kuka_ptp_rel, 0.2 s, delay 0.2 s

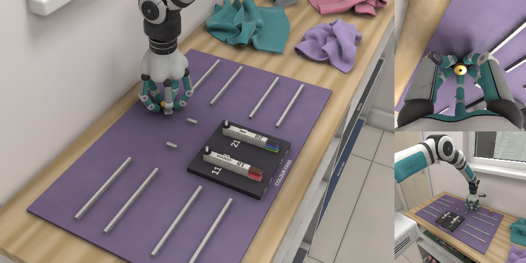R joints 7 68 67 0 45 -168, 712 -81 23, 0 0 -100, -94 34 0, 31, tips 0 -24 146, 23 -8 146, 14 19 146, -14 19 146, -23 -7 146. Torso joints 753. Base. Camera 301 686 713, 30 -68 -67, -92 -40 1

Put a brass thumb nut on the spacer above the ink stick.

GRIP(20.5)
SET_thumb({thumb_x 0.0, thumb_y 3.8, thumb_z 0.1})
SET_index({index_x -3.7, index_y 0.3, index_z 0.1})
SET_middle({middle_x -0.6, middle_y -1.1, middle_z 0.1})
SET_ring({ring_x -2.3, ring_y 2.7, ring_z 0.4})
SET_little({little_x 2.7, little_y 1.8, little_z 0.1})
